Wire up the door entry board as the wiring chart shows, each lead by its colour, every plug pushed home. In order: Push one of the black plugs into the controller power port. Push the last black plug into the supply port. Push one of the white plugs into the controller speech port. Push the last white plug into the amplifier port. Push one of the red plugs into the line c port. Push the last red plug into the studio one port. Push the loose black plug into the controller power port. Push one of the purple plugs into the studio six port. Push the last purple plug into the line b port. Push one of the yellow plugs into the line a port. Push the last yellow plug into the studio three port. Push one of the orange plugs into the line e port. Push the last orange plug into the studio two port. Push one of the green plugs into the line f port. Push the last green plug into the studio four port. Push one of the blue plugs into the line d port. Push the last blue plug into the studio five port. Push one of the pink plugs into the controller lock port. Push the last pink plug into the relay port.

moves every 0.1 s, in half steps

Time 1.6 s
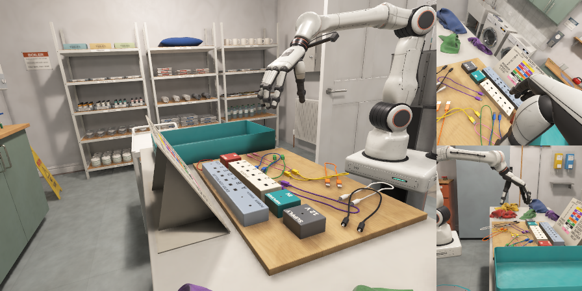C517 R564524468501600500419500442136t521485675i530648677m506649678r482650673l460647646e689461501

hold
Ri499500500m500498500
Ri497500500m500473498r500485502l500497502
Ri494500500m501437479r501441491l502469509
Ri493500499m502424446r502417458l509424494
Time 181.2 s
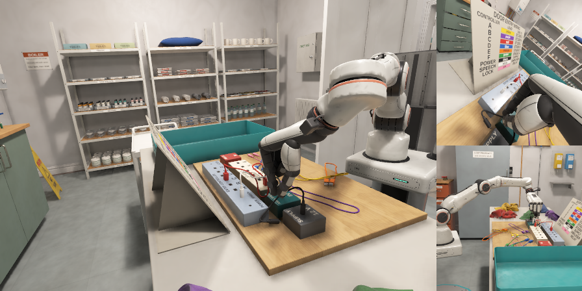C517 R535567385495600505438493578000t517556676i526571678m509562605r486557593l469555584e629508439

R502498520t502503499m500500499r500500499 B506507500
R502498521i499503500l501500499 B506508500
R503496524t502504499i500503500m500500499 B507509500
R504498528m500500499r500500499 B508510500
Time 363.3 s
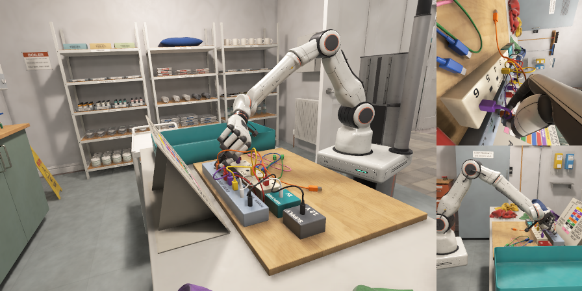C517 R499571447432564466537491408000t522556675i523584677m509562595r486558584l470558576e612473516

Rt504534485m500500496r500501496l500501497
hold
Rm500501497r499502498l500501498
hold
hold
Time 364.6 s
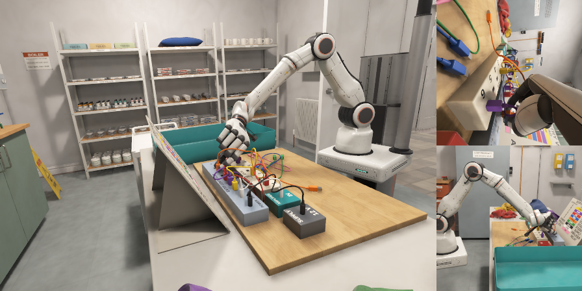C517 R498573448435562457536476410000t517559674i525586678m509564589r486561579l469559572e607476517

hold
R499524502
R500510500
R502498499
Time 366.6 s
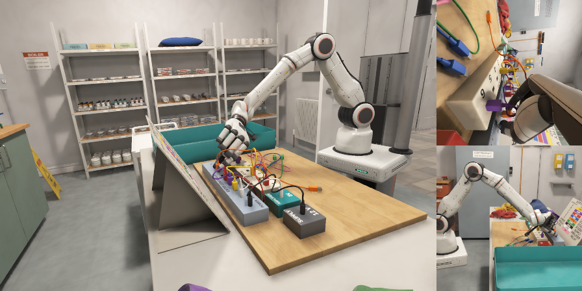C517 R498573448435563458536477410012t521542676i522590679m509561605r486557594l470556585e607476517

Rt501498500i500497499
Rt501504499i501494498m500500499r500501499l500500499
Rt501508498i501490497m500500495r500500496l501500496
Rt501512498i501488497r500500496
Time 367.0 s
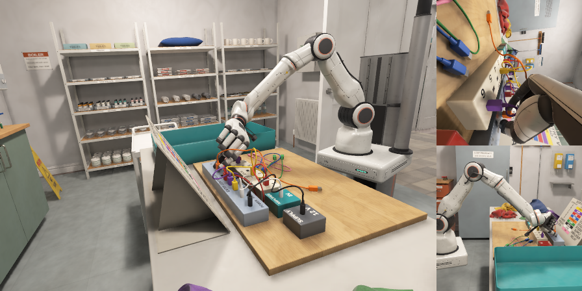C517 R498573448435563458536477410009t521544676i522587678m509561604r486557593l470556584e607476517

Rt501512497i502487496m500500495r500500496l501501496
Rt500506498i501490497m500500496r500500496l501501496
Rt500499500i501495499m500500496r500500496
R501498502502500501500t499492502i499503501m500500496r500501496l500501497
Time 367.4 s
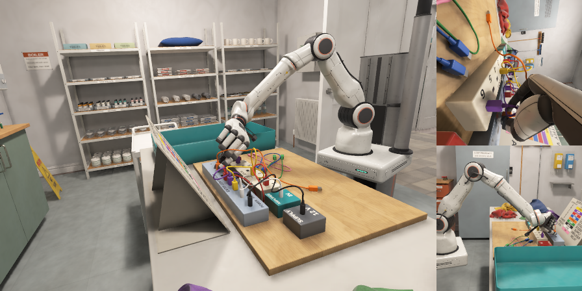C517 R498573447435563457537477410000t522552674i523583677m509562598r486557587l471557578e607476517

R502496501507500504500m500501497r499502498
R503492497515500507500i500501501m500500502r499501502l500500502
R504488493517502507500m500500505r500500505l500499504
R505488491517502507500i500499500m500500506r500500505l500499505
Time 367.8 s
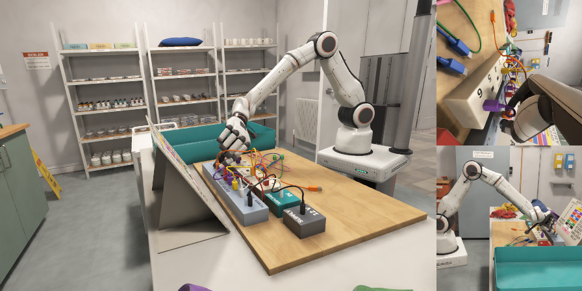C517 R498572447433564462537485408008t521545676i522586678m509562597r486558586l470557578e610474516

Rt500500501i499503500m500500508r500499506l500499506
R502494499m500499505r500500503l501499504
R502496501500500500500m500500503r500500503
Rt500503500i500495500
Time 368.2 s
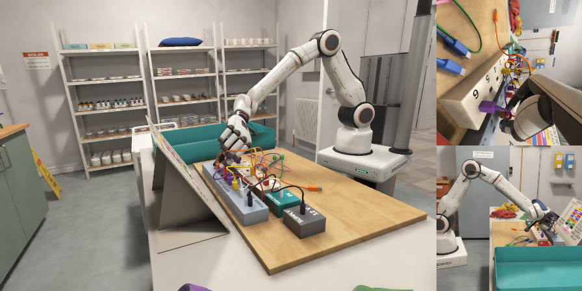C517 R499571446431565466537491407009t521544677i522588679m509561605r486557593l470555585e612473515

Rt500506500i501493500
Rt500506500i501493500
Rt500505500i501495500
Rt500505500i500499499
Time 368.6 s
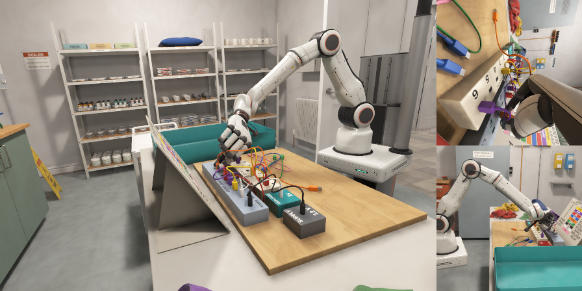C517 R499571446431565466537491408001t521550677i522583679m509562605r486557594l470555585e612473515

Rt501508498i502489497r500500499
Rt502522492i504475491m500500496r500500496l500501497
Rt504535485i507462484l501500496
Rt505538483i508460481m500500495r500500496l501500496
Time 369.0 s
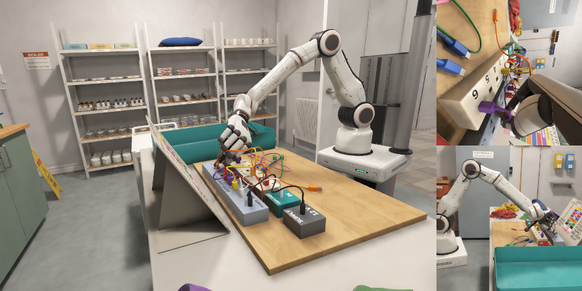C517 R499571446431565466537491408000t521552677i523581679m509562603r486557591l470556583e612473515

Rm500500495r500500496l501501496
Ri508460481r500500496l501501496
Rm500500496r500501496l500501497
Rm500500496r499501496l500501497
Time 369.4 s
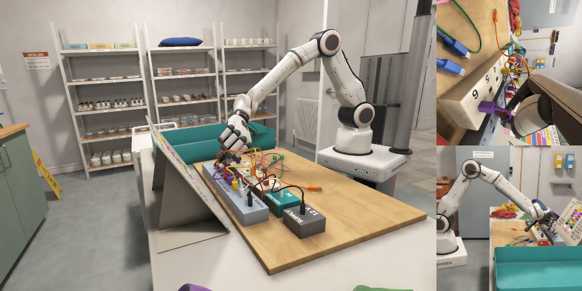C517 R499571446431565466537491408000t521552677i523580679m509562597r487557585l470557577e612473515

hold
Rt505538483m500500496r499501496l500501497
R502500501
R501504502496500499500m500501496r500502498l500501498
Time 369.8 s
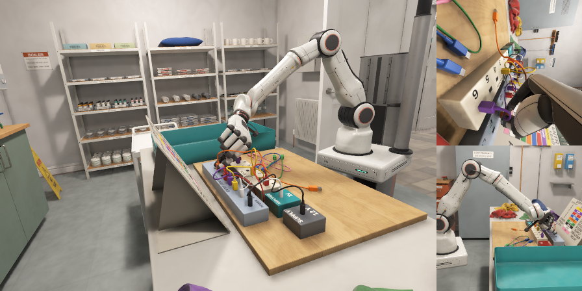C517 R499571446431565466537491408000t521552677i523580679m509562592r486558582l469558574e612473515

R501508502494500498500
R501510502495500496500t505538483m500501498r500502499l500501499
R501512502495500496500
R501512502
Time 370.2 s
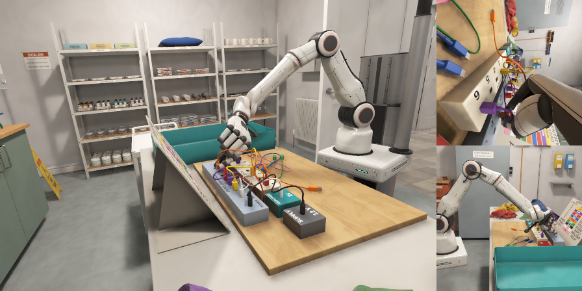C517 R499572446433564463537486408000t520553676i522581679m510564589r486560580l469560573e610474516

hold
hold
R499512502
R499514504499500498500
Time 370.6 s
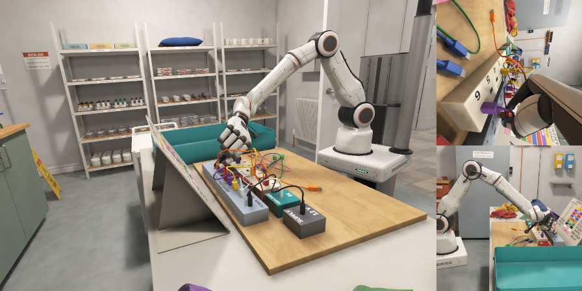C517 R499572446433564463537485408000t519553676i522581679m510564589r486561580l469560572e610474516

R499516504
R499518504498500499500
R499522504
R499524504
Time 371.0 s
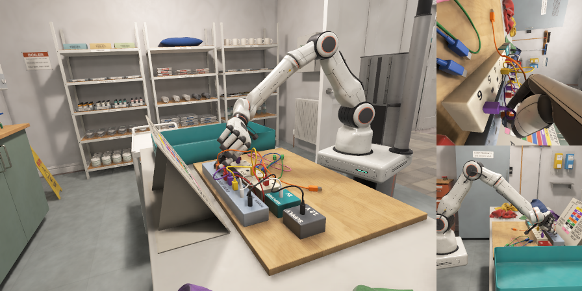C517 R499573446433563461537483408000t519554676i522582679m510564589r486561580l469560572e609475516

hold
hold
R499510502
R499504502
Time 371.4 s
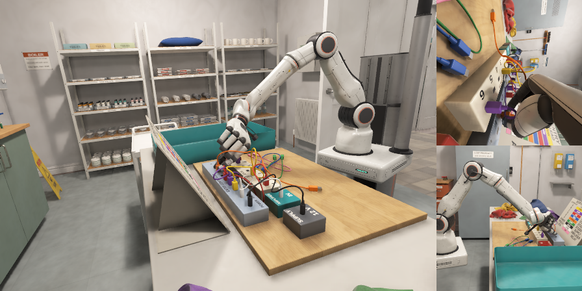C517 R498573446433563461537483409000t518554676i522582679m510564589r486561580l469560572e609475516

R499498502
R499496502
R501496502500500500500
hold
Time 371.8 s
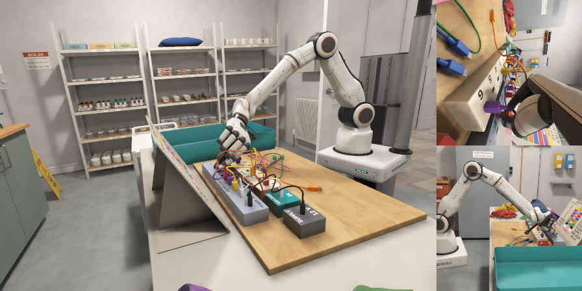C517 R498573446433564462537483408000t520554676i522581679m510564589r486561580l469560572e609475516

hold
Rt505534486i507462483m500500501l501499501
Rt504518493i504478491m500497505r500500504l500500503
Rt502500499i500498497m499500508r500497512l502496507
Rt501493501i499504499m499499509r500498508l501498506
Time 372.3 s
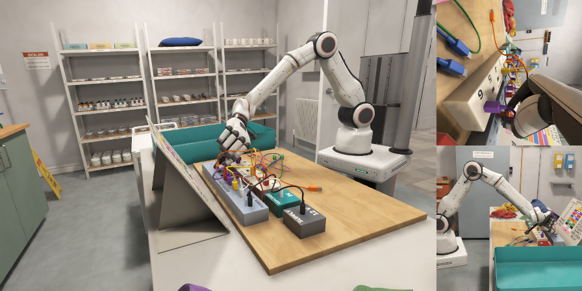C517 R498573446434564462536483408000t520552676i522583678m509562596r486558588l470557578e609475516

R501496502i499505499
Rt501494501m500500503r500500503l500500502
Rt501496500i499503500m500500503l500500502
Ri500501501m500500503r500500503l500500502
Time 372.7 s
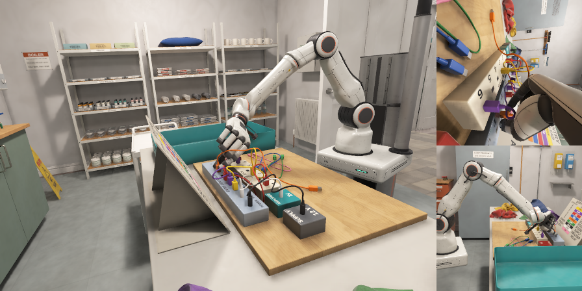C517 R498573447433564462536483408008t521545677i522587678m509562601r486558592l469557581e609475516

R506494502m500500503r500499502l500500502
R513486506t500502500i500499500m500500503l501499503
R521476513t500507498i500495498m500500501r500499499l501499501
R528468517t500502500i500499500m500500502r500500501l501499501
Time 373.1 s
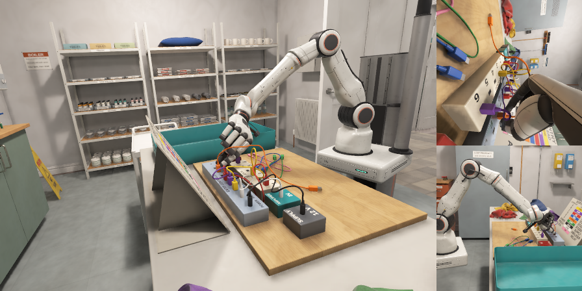C517 R501569449433564462536483408003t522549676i522585677m509562604r486557593l470556584e612473517

R532466518r500500501l500500501
R532466518
R527470515
R519478512
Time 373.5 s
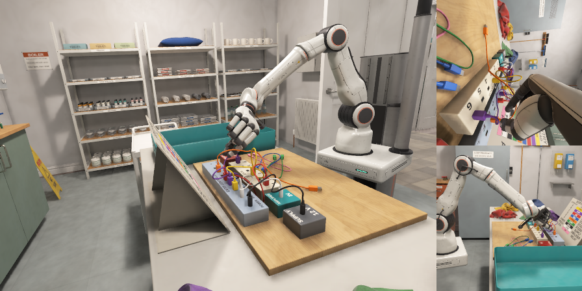C517 R508562452433564462536483408006t521547677i522586679m509562606r486557594l469556585e620469519

R512488508
hold
hold
hold
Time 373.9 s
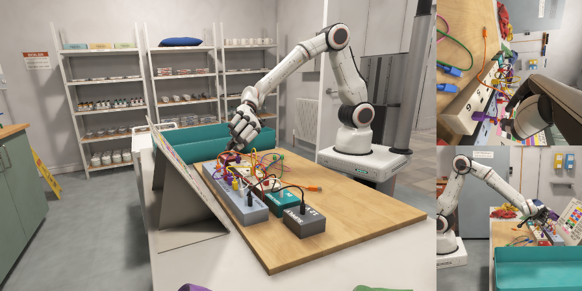C517 R509562453433564462537483408006t521547677i522586679m509562606r486557594l469556585e622468520

hold
hold
hold
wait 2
R504498501502498501500
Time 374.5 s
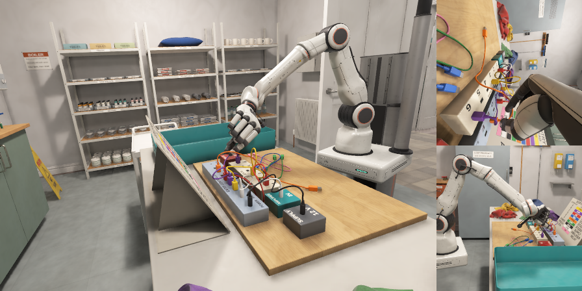C517 R509562453433564462537483408006t521547677i522586679m509562606r486557594l469556585e622468520

R507498498508494507500
R511496497515490513500
R516496495523486520500
R518496495530482526500
